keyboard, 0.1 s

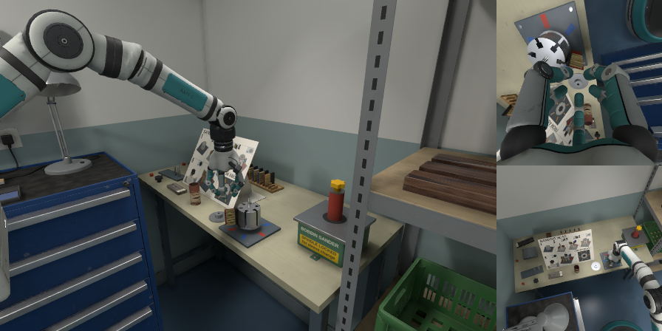R -81 367 805, 0 100 7, -89 -3 45, 37, tips 0 -29 146, 24 -8 146, 15 20 146, -15 21 146, -28 -9 146. Base. Camera 526, -1 33 95, 100 2 0

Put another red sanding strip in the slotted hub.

> d1 r2 x1 little 2 0 1
